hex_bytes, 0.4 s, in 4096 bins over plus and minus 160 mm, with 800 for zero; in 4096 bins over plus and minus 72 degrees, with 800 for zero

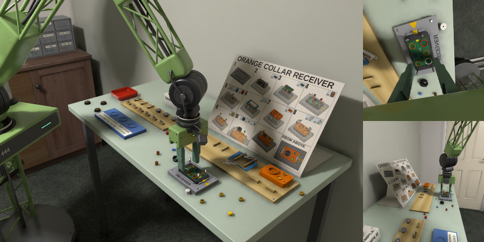R 15 553 784, 0 100 -1, -77 -1 -64, 46. Camera 1410, -1 46 89, 100 1 0

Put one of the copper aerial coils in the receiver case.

5E58E86878097F6801CC5
